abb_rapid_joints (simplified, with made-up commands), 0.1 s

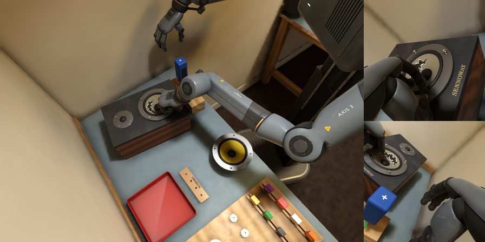R joints -4 40 -6 119 39 -68 3, 514 -308 256, 0 0 -100, 94 33 0, 65, tips 17 6 124, 27 87 125, 6 87 125, -16 88 121. L joints 33 18 -59 84 12 -57 44, 570 -48 159, 0 0 -100, -91 41 0, 0, tips 18 -34 106, 25 -58 108, 6 -44 66, -13 -42 59. Torso joints 861. Base. Camera 558 442 928, -2 -48 -87, -98 19 -9
T_ROB_R: MoveAbsJ [-4.0,40.3,-5.5,119.4,39.1,-68.1,2.9], v10, fine, tool0;
T_ROB_R: g_MoveTo 64.7;
T_ROB_R: Set_thumb [16.8,6.0,123.7];
T_ROB_R: Set_index [27.2,87.1,125.0];
T_ROB_R: Set_middle [5.6,87.2,124.9];
T_ROB_R: Set_ring [-16.2,87.7,121.3];
T_ROB_L: MoveAbsJ [32.9,17.7,-59.0,84.2,12.2,-57.3,44.3], v10, fine, tool0;
T_ROB_L: g_MoveTo 0.1;
T_ROB_L: Set_thumb [17.9,-34.1,106.5];
T_ROB_L: Set_index [24.9,-57.5,107.6];
T_ROB_L: Set_middle [5.6,-44.0,65.8];
T_ROB_L: Set_ring [-13.4,-41.7,58.9];
Set_torso [861.1];
Set_base [0.0,0.0,0.0];

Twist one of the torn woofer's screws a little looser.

T_ROB_R: MoveAbsJ [-3.9,40.3,-5.5,119.3,39.2,-68.1,2.9], v10, fine, tool0;
T_ROB_R: g_MoveTo 64.5;
T_ROB_R: Set_thumb [16.9,5.5,123.6];
T_ROB_R: Set_index [27.5,87.6,124.9];
T_ROB_R: Set_middle [5.6,87.0,124.9];
T_ROB_R: Set_ring [-16.4,87.9,121.3];
T_ROB_L: MoveAbsJ [33.0,17.8,-58.9,84.4,12.3,-57.6,44.3], v20, fine, tool0;
T_ROB_L: g_MoveTo 3.1;
T_ROB_L: Set_thumb [16.8,-32.9,107.6];
T_ROB_L: Set_index [25.1,-60.3,108.4];
T_ROB_L: Set_middle [5.6,-45.0,72.7];
T_ROB_L: Set_ring [-13.4,-40.8,64.9];
